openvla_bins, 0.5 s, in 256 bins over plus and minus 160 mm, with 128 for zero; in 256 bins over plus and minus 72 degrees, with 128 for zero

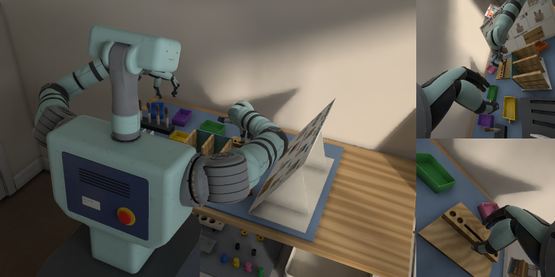R 148 5 1654, -2 82 58, 50 -49 71, 42, tips 13 12 104, 18 67 106, 4 67 105. L -146 -156 1521, 7 80 59, -96 21 -18, 35, tips 12 -15 105, 18 -64 106, 3 -63 106. Base. Camera 1799, 2 -82 -58

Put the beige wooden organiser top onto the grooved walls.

128 147 142 128 128 128 132 128 128 128 128 128 128 128 128 128 128 128 128 128 128 128 111 128 128 128 128 128 128 128 128 128 128 128 128
